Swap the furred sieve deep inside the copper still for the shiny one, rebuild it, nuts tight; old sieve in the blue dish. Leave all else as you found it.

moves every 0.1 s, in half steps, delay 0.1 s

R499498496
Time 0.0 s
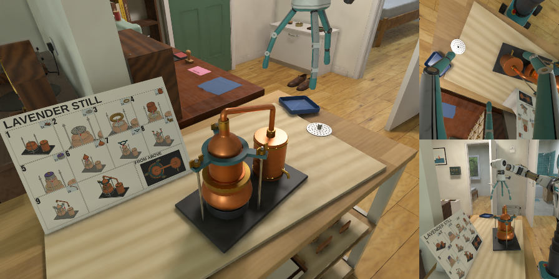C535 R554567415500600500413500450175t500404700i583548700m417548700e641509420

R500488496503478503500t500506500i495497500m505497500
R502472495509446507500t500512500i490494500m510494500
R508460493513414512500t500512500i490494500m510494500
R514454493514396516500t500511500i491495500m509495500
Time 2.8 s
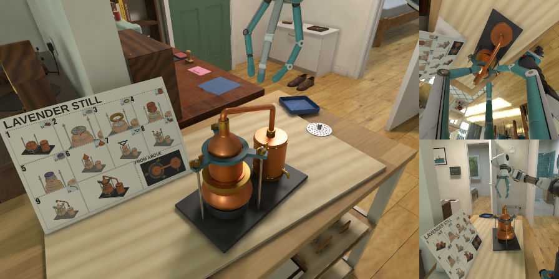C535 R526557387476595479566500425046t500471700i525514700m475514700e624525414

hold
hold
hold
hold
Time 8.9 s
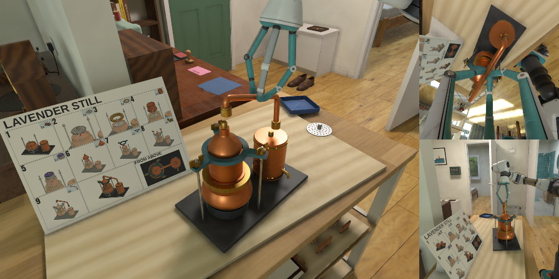C535 R527568385474595481558500419008t500483699i506504697m494505697e625530414

R612504533502552499500e638516470
R618520531502558499500e645526459
R609544519501568502500i499487497m501487497e644532451
R598566506498576505500
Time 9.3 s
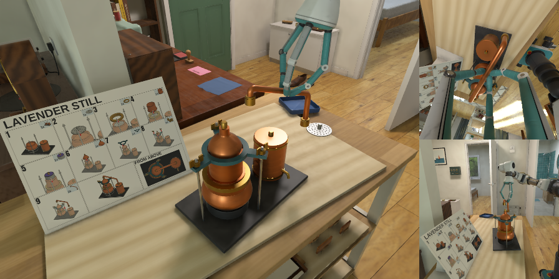C535 R544571391469595490532501405008t500483699i506504697m494504697e649533408

R583586493498578507500
R565594487498572507500
R544586486500552504500
R526576488499530503500
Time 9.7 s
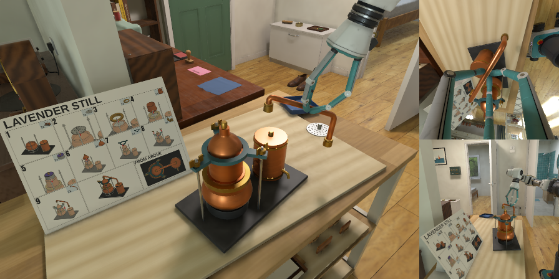C535 R556588390464593504489500401008t500483699i506504697m494504697e667539399

R512564493500512500500
R505556496
R501534497
hold
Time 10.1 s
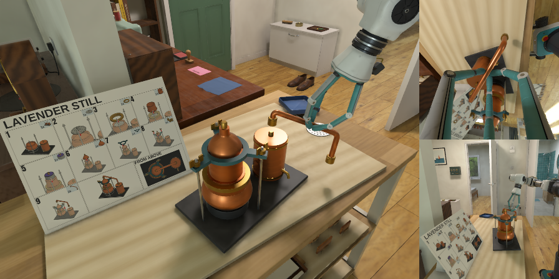C535 R557597390464593505486500401008t500483699i506504697m494504697e670542397

R499502496
Rt500521492
hold
hold
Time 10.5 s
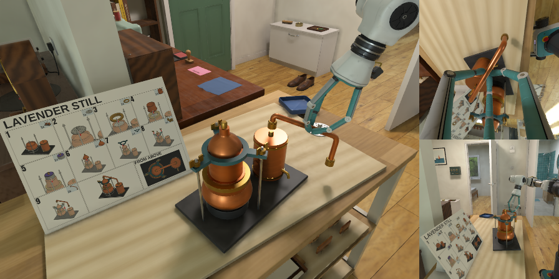C535 R557597390464593505486500401008t500483699i506504697m494504697e670542397

R498504494506504498500
R497512491511508496500
R497518491512508498500
R497520492
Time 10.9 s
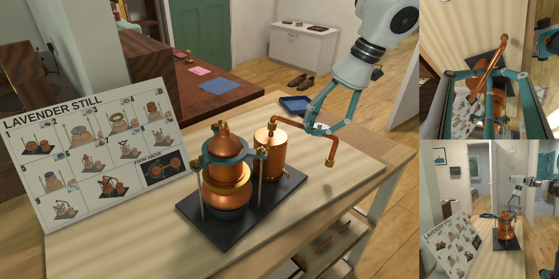C535 R557599390466593511483505402008t500483699i506504697m494504697e668542398

R500524496504502505500
R503526497501500508500
R503530497502500516500
R505532496504500522500
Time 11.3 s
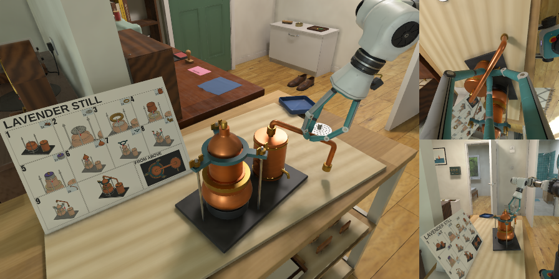C535 R557604390461591512482505402008t500483699i506504697m494504697e671543396

R503524497503500520500
hold
hold
hold
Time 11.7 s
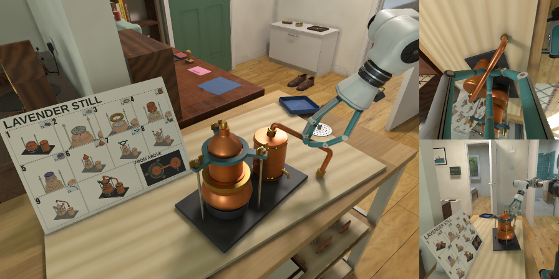C535 R557607390454588513481505402008t500483699i506504697m494504697e678545390

hold
R500498496t500516494i498493498m502493498
Rt500505498i500497499m500497499
R500496496t500499500i501500500m499500500
R502492495t500498500m499500500
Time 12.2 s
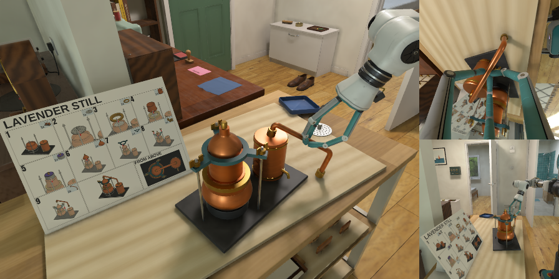C535 R557607390454588513481505402010t500482699i506505697m494505697e678545390

R512472493t500499500i502500500m498500500
R520448491502498499500t500499500i503501500m497501500
R511414494499484492500t500495500i508504501m493504501
R486390497498466484500t500491501i513507502m487507502
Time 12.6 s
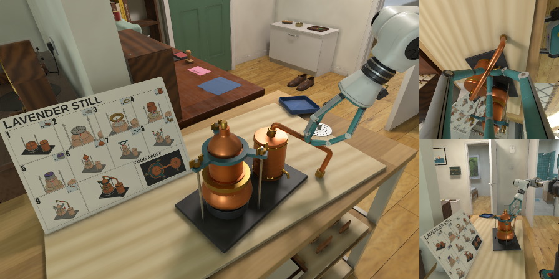C535 R559602389454588513482505402015t500480699i509506697m491506697e680544388

R447384500495448476500t500494500i512506502m488506502e398462587
R413392500498440471500m491504501
R386414497500436470500i504502501
R368438493503434469500
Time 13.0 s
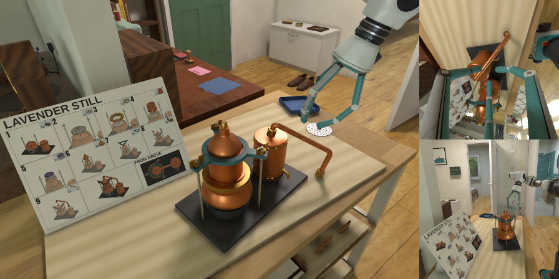C535 R551584389464593500510504401040t500473699i522513699m478513699e657536405

R359462492505438473500
R354478490508442476500
R354488490511444477500
R354496490513444478500e303464504
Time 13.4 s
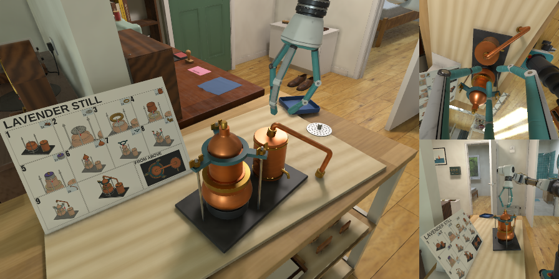C535 R529578388482598492545502411041t500473699i523513699m477514699e621529415

R354502490515440477500
R359506488518442479500
R381512489515454484500
R407516492512470491500
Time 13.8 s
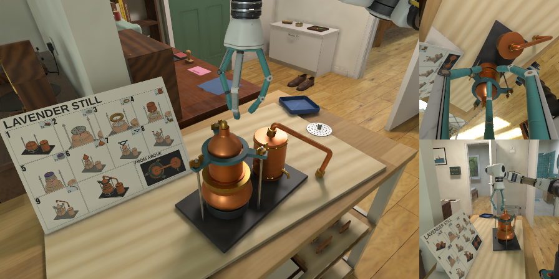C535 R506579387498600496573499431041t500473699i523513699m477514699e588524411

R447512494
hold
R495500498
hold
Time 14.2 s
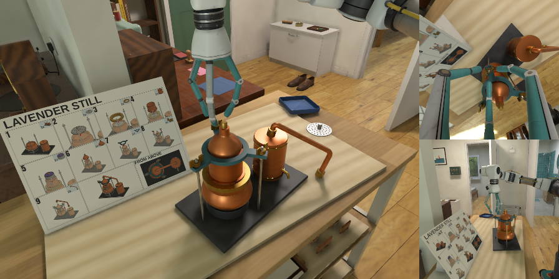C535 R497581387501600500579499438041t500473699i523513699m477514699e581524409

hold
R501510497500520500500
R501522497500536500500
R501532497500536500500
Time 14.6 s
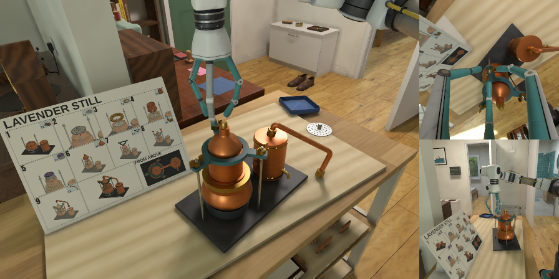C535 R497582387500600500576500434041t500473699i523513699m477514699e582524409

R501530497
R500520496
hold
hold
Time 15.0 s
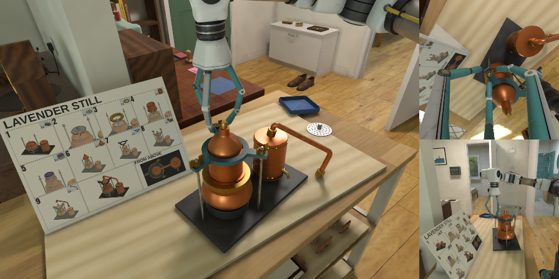C535 R497587387500600500567500425041t500473699i523513699m477514699e582526410

hold
hold
Rt500504500i495497500m504498500
Rt500510500i490495500m509495500
Rt500511500i490494500m509494500
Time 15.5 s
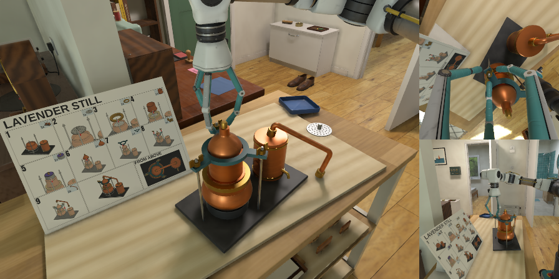C535 R497587387500600500567500425031t500478699i519511700m481511699e582526410

Rt500502500i497498499m502498500
Rt500506498i492495497m508495497
Rt500510497i486492495m513493496
Rt500511497m513493496
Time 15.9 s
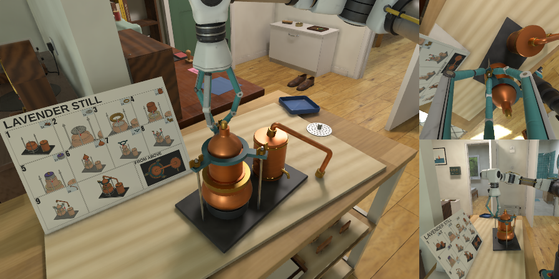C535 R497587387500600500567500425013t500487698i510507698m489507698e582526410

Ri489493496m510494497
R499498498500480500500i490493496
R499498498500444500500
R499498498500408500500
R499498498500386500500i491492496
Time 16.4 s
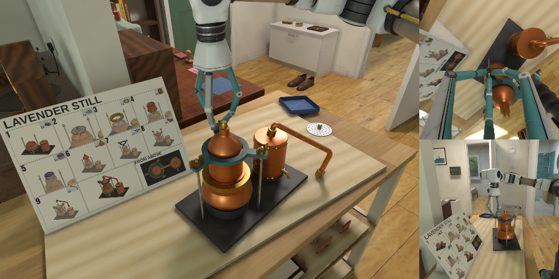C535 R497587387500600500578500438011t500488697i509508698m489505698e582527410

R499498498501380502500t500505499i493491497m510497497
R499498498501378502500t500506498i492490496m511497496e501508502
R499498498500378500500
R499498498500378500500i492489496
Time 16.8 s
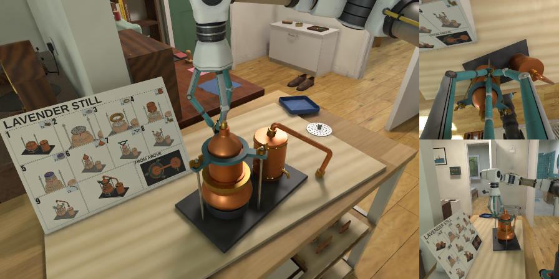C535 R497587387500600500600500501011t500488698i509508698m489505698e582528410

R499500498500400500500
R499500498500436500500
Rm511497497
hold
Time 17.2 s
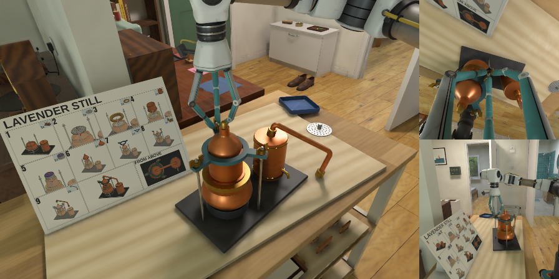C535 R497587387500600499586500551011t500487698i509507698m490505697e581529410

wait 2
R499498496t500503499i496495498m505499498
R499496496t500501500i499500500m500499500
R499494496t500499500i501500500m499500500
R504492494t500498500i502500500m499501500
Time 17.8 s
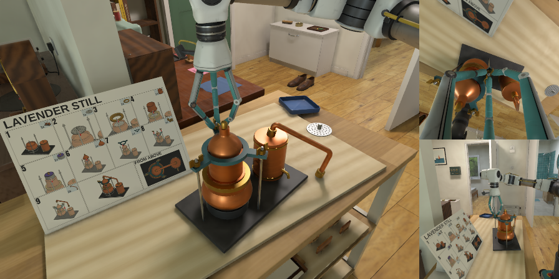C535 R497587387500600499585500553013t500487698i509508698m488506698e581529410

R525492482t500498500i502500500m499501500
R543494471t500497500i503501500m498502500
R520496467t500490501i510505501m491505501
R480498473t500489501i511505501m490506501
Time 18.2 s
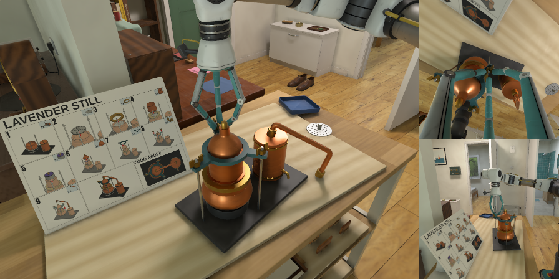C535 R501586384500600500585500553020t500482698i513509699m487507698e585529411

R439498486t500492501m492505501
R428500501t500497501i504501500
R453498524i503498500
R485500546501500502500i504495500
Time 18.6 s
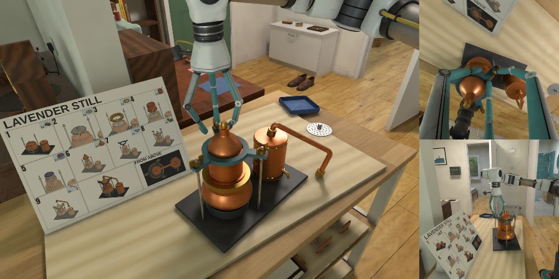C535 R492586383501600499585500553042t500473700i523517700m477513699e576529408

R520498559i502495500
R540496558i500498500
R549496524i500499500m502504500e551498517
R551498488m503505500
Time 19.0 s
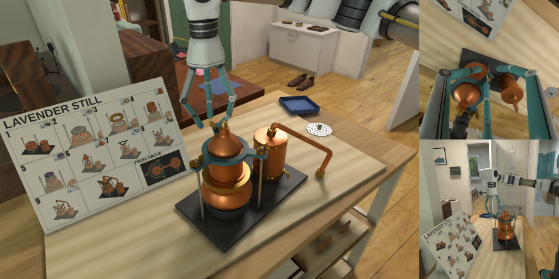C535 R496586392500600499585501552043t500473700i524513699m473511700e582529410

R546498451m505505500
R533498433m502501500
R499498441m501501500
R465498457
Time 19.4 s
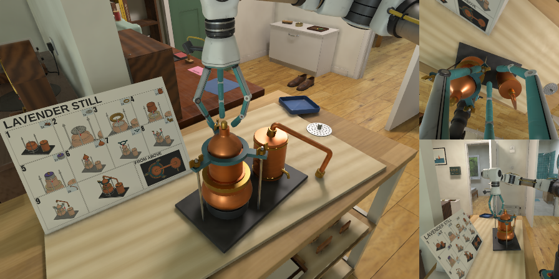C535 R502586384499600500585501552043t500472700i524513699m477514700e586529411

R435496481
R427498499
R453498524
R485498546i502494500
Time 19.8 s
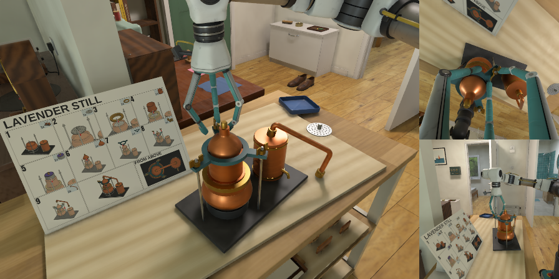C535 R493586383500600500585500552044t500473700i522520700m477514700e576528408

R518498561i500495500
R539496560i500499500
R548498525
R553498487m504505500
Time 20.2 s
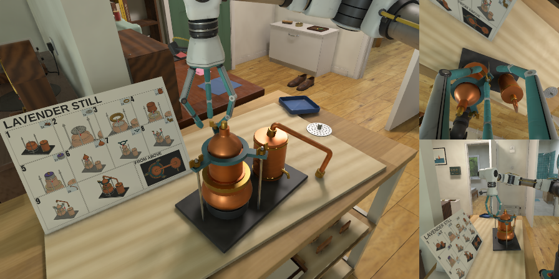C535 R495586391500600499585500552044t500473700i524513700m472509700e582529410

R548498450m505503500
R533496433m501500500
R499498441
R463498458
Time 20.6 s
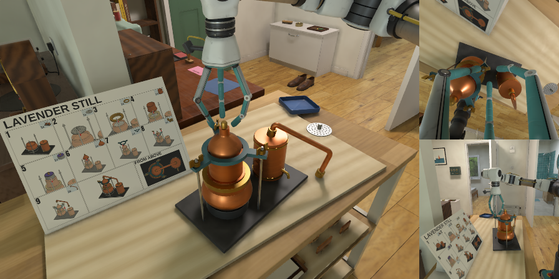C535 R502586384499600500585501552042t500472700i524513700m477514700e585529411

R434498482
R427500499
R453498524
R485498546i502494500
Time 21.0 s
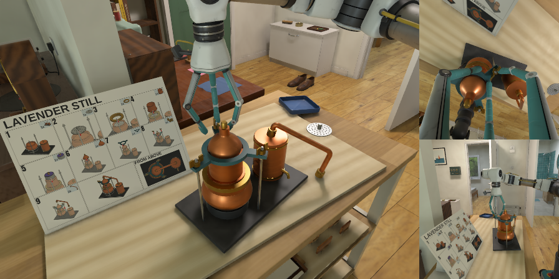C535 R493586383500600500585500552044t500473700i522520700m477514700e576529408

R520498561i500495500e537498514
R541496559i500499500
R549496524
R551498488m504505500
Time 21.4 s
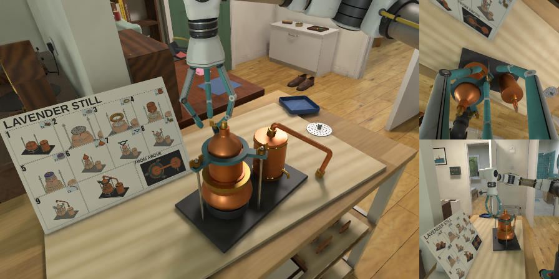C535 R495585391500600499585500552043t500473700i524513700m472508700e583528410

R546498451m505504500
R533496433m501501500
R499498439
R465498457
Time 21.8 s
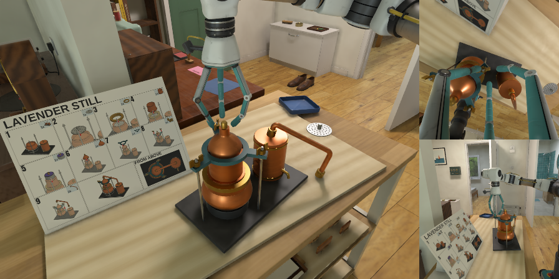C535 R502586385499600500585501552043t500471700i524513700m477514700e586528411

R434498482
R428498501
R453498524
R485498546i502494500
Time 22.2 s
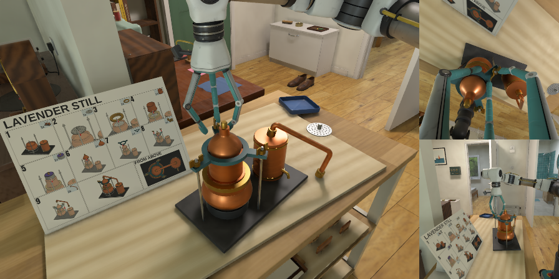C535 R493585383500600500585500552044t500473700i522520700m477514700e576528408

R518498560i501495500
R540496558i500499500
R549498524
R553498487m504505500
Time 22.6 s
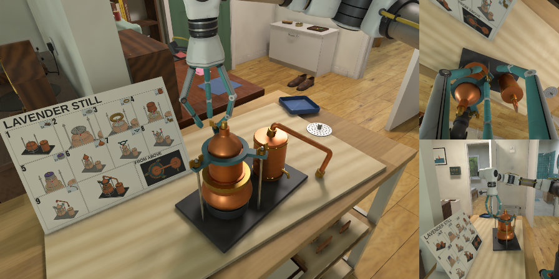C535 R495585391500600499585501552044t500473700i524513700m472509700e582529410

R546498451m505504499
R531496433m501501500
R499498441
R463498458m499499500
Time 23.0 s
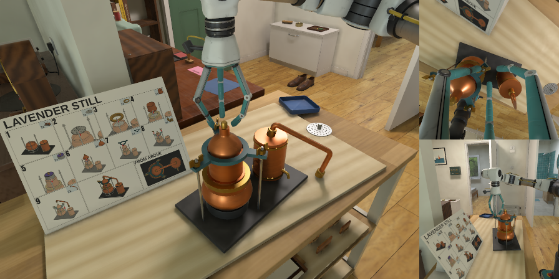C535 R502585384499600500585501552043t500472700i524514700m477515700e585529411

R435498481
R426500495
R444498499
Ri502494500
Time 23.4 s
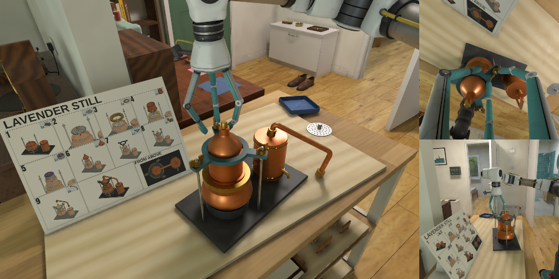C535 R493585382500600500585500552044t500473700i522520700m476514699e575528408

Ri500493499
Ri500498500
Ri500499500
Ri500501500
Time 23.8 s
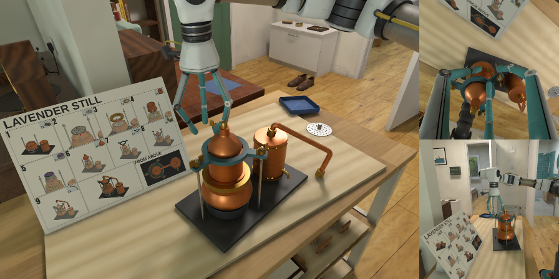C535 R490585382500600500585500553042t500473700i524513699m476514699e575528407

hold
R503498501
R508498523
R518498544
R530498559e542500516
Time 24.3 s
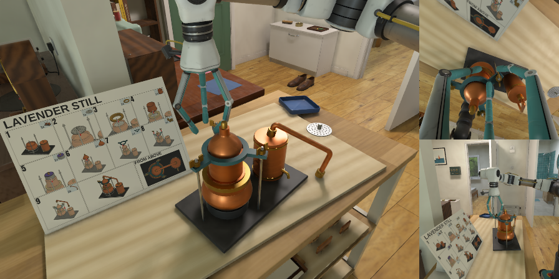C535 R492585385500600500585500553042t500473700i524513699m476514699e576528408

R540498558
R547496523
R550498486m504505500
R545496449m505504500
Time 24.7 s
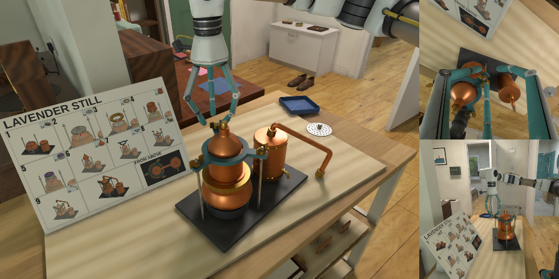C535 R499585391500600499585501552043t500473700i524513699m475513699e584528411

R531496433m501501500
R499496441
R463498458
R435498481
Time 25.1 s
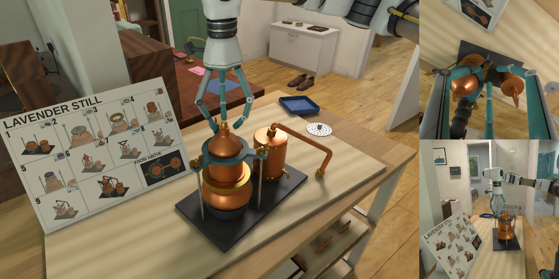C535 R501585383499600500585501552042t500472700i524513699m476514700e583528410

R427500499
R453498524
R485498546i502494500
R518498561i500495500
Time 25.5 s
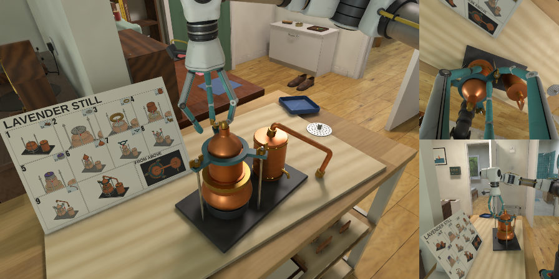C535 R492585385500600499585500552043t500473700i524515699m476514700e576528408

R540496558i500499500
R549498524
R553498487m504505500
R546498451m505504500
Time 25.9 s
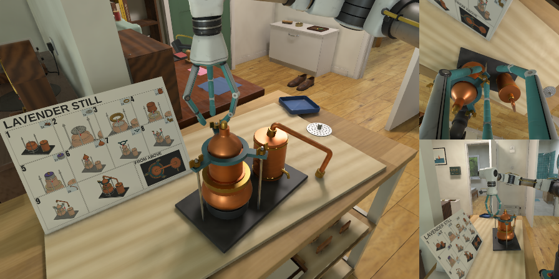C535 R497585392500600499585501552043t500473700i524513700m475513700e584529411

R533496433m501501500
R499498439e483494494
R463498458m500499500e456492484
R434498482m500499500
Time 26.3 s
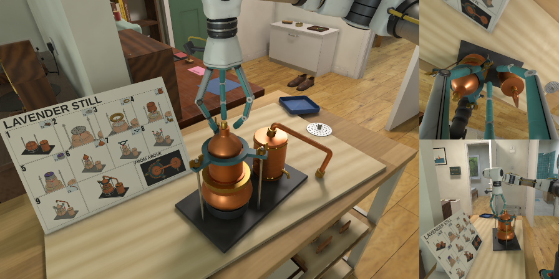C535 R502585383499600500585501552042t500472700i524513700m477514700e583528410

R427498499
R453498524
R485498546i502494500
R520498561i500494500
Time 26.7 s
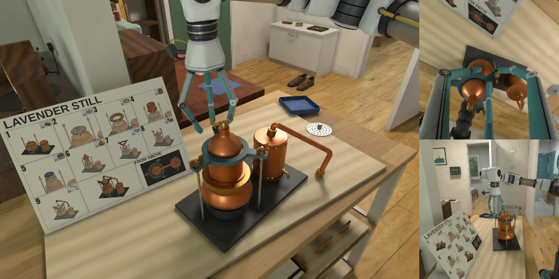C535 R492585384500600499585500552043t500473700i524515700m476514700e576527408

R541496559i500498500
R549496524i500499500
R551498488i500501500m503505500
R546498451m505505500
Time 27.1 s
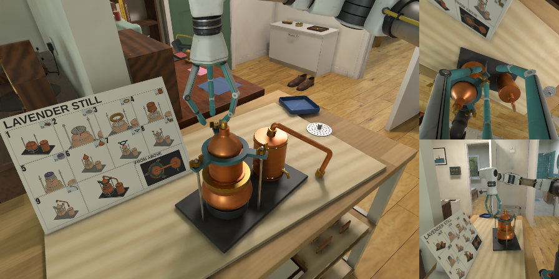C535 R497585392500600499585501552042t500473700i524513700m475512700e584528411

R531498433m501502500
R499498439m501501500
R463498456
R435498481
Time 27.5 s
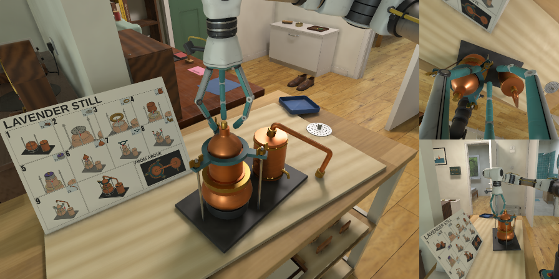C535 R501585383499600500585501552042t500472700i524513700m477514700e583528410

R428498501
R453498524
R485498546i502494500
R518498560i500494500
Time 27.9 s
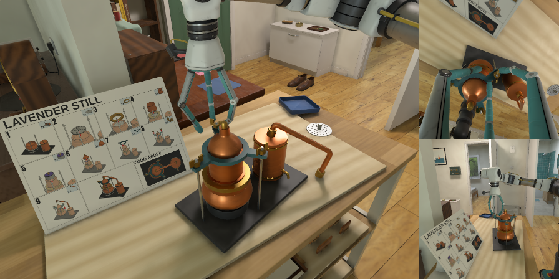C535 R492585385500600499585500552043t500473700i524515700m477514700e576528408

R538498556i500498500
R533504515i500499500
R522512473502506499500i500501500m504505500
R508512459502534499500m505505500e500498500
